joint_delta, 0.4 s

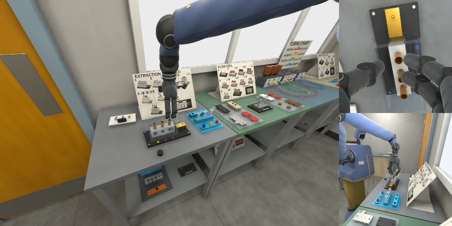R joints 132 22 -113 115 -68 33 -7, 637 -15 1036, 0 0 -100, -99 -14 0, 27, tips 0 -29 178, 15 21 178, -15 20 178. Torso joints 542. Base. Head -1 34. Camera 144 -6 1375, 82 -2 -57, -2 -100 0

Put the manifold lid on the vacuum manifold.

R500498506494494505532505t500501498i500505500m500507500 B500500500 E500500
